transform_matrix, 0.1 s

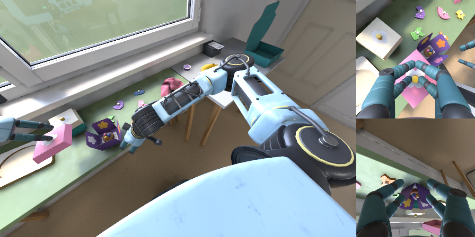R 390 36 75, 37 38 -85, -71 70 0, 43, tips 19 -30 131, 19 30 131, -19 30 131, -19 -30 131. L 495 267 173, 19 -41 -89, -59 -77 23, 0, tips 19 6 130, 19 -7 131, -19 -15 131, -19 13 131. Base. Camera 116 -33 530, 50 -27 -82, -48 -88 0
right matrix: -0.596 -0.713 0.369 0.390 -0.603 0.701 0.381 0.036 -0.531 0.005 -0.848 0.075; gripper: 0.043; thumb: 0.019 -0.030 0.131; index: 0.019 0.030 0.131; middle: -0.019 0.030 0.131; ring: -0.019 -0.030 0.131
left matrix: 0.782 -0.594 0.188 0.495 -0.487 -0.771 -0.409 0.267 0.388 0.228 -0.893 0.173; gripper: 0.000; thumb: 0.019 0.006 0.130; index: 0.019 -0.007 0.131; middle: -0.019 -0.015 0.131; ring: -0.019 0.013 0.131
base: 0.000 0.000 0.000

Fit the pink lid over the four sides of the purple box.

right matrix: -0.596 -0.714 0.369 0.390 -0.603 0.701 0.382 0.036 -0.531 0.005 -0.847 0.075; thumb: 0.018 -0.029 0.131; index: 0.019 0.029 0.131
left matrix: 0.780 -0.607 0.153 0.521 -0.490 -0.744 -0.455 0.196 0.390 0.279 -0.877 0.168; thumb: 0.019 0.003 0.129; index: 0.019 -0.003 0.129; middle: -0.019 -0.009 0.129; ring: -0.019 0.008 0.129
